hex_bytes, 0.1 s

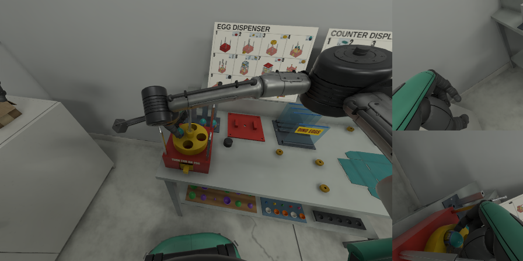R -58 369 325, 27 96 5, -22 1 97, 15, tips 15 26 125, 15 66 126, 6 45 63, -10 43 56, -22 42 51. L -481 208 270, 0 100 0, -15 0 -99, 13, tips 15 -27 124, 15 -67 126, 6 -43 74, -10 -40 66, -21 -39 60. Base. Head -6 41. Camera 1296, 1 75 66, 100 -1 0

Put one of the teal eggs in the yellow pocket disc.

800800800800800800D4B80080080080080D800800800800800800800800800800800800800800800800DC1800800800800800800800800800800800800800800800800800800800800
